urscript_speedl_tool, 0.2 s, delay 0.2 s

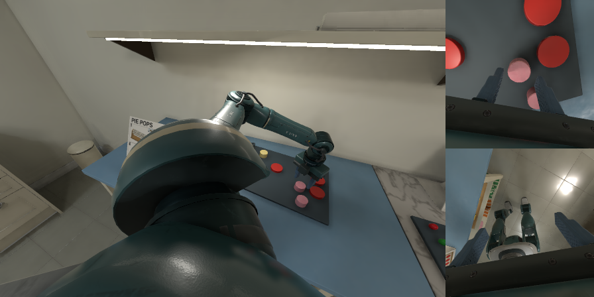R 321 168 -137, 0 100 0, 25 0 -97, 110. L 342 500 409, 8 99 6, 48 2 -88, 53. Base. Head 75 39. Camera 572, 0 62 78, 100 0 0

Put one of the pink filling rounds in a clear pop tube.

speedl(in_tool([0.000, 0.000, 0.000, 0.00, 0.00, 0.00]), a=5) # right
rq_move(0) # right
speedl(in_tool([-0.002, -0.001, 0.046, 0.00, 0.00, 0.00]), a=5) # left
rq_move(144) # left
set_base([0.000, 0.000, 0.00])
set_head([0.00, 0.00])
